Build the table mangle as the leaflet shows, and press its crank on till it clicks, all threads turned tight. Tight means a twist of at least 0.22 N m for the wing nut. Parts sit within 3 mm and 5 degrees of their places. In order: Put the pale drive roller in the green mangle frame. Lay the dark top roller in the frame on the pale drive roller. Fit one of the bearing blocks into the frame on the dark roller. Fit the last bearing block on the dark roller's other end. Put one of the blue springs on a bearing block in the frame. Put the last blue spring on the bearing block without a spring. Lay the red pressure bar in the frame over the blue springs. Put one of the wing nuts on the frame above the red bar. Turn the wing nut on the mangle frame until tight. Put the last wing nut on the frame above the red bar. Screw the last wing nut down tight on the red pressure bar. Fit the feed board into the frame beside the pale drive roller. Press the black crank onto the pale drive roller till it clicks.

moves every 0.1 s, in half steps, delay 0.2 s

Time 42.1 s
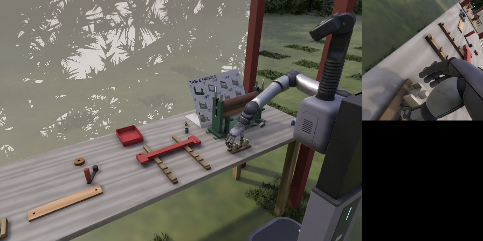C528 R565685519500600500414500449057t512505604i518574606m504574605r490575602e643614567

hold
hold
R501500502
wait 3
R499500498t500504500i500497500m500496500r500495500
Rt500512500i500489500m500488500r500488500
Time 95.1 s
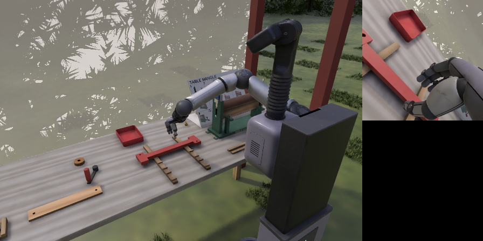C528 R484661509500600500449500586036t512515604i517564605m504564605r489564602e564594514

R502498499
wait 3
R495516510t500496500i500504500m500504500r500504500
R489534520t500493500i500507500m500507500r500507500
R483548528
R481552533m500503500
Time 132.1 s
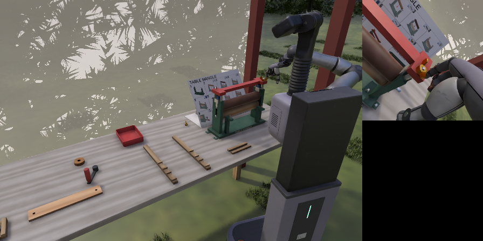C528 R624623589497600502452497587046t513499605i509580605m506536562r492534555e703601542

hold
Ri506489501
hold
Rt500501500i504490501
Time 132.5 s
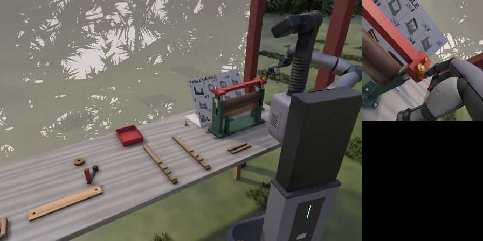C528 R625623590497600501453497588045t513499605i512578605m506536562r492534555e704601541

R495498491501492498500t500510500i501488500
R500498494501488498500t500512500i500488500
R501492502t500511500i500488500
R500482513t500509500i501488500
R495466518500500500500t500499500i502498500
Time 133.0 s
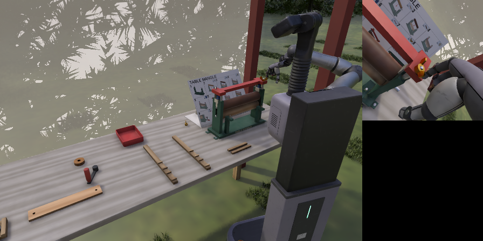C528 R625623590498600502451497587036t513507605i512576605m506536562r492534555e704602541

R493450519500506500500t500504500i501494500m500500499r500500499
R492448521500514500500t500510498i501491499m500500497r500500497
R490454524500520500500t501512498i501488499
R491470519500518500500t499500500i500499500m500500501r500500501
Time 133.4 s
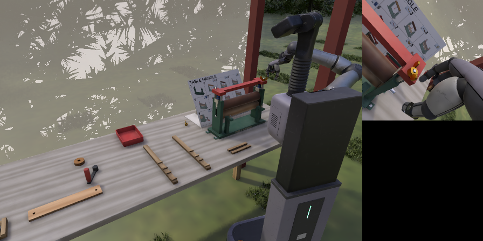C528 R625618593498600502450498586027t513512605i513568605m506536562r492534555e702599543

R495484510t499495501
hold
Rr500500501
hold
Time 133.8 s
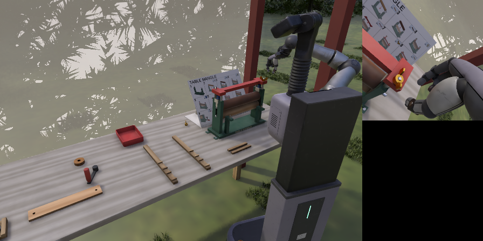C528 R624612596498600502458498591018t513518604i513561605m506536562r492534554e698595544

hold
B500503500
B499510500
B498519500
B497529500
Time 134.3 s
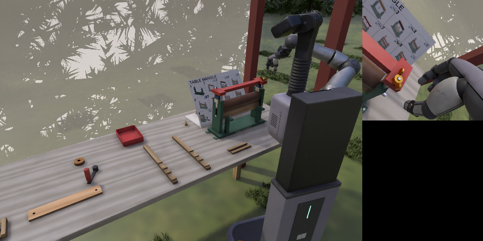C528 R623612596498600502459498591021t512516604i513562605m506536562r492534555e697595544

B497538500
B496545500
B496552500
B495558500
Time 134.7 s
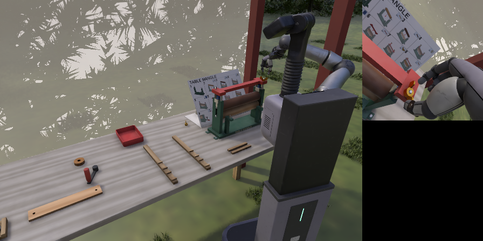C528 R613612592498600502459498591021t512516604i513562605m506536562r492534555e687595541

B495562500
B494566500
B494568500
B494569501
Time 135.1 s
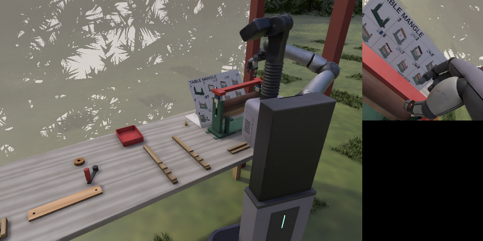C528 R590612584498600502459498591021t512516604i513562605m506536562r492534555e664595532

B494569501
B494568500
B494565500
B495561500
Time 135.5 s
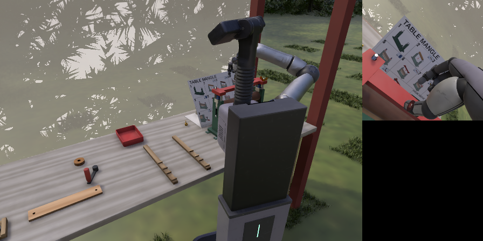C528 R558612572498600502459498591021t512516604i513562605m506536562r492534555e629595519

B495556500
B496549500
B496542501
B497534500
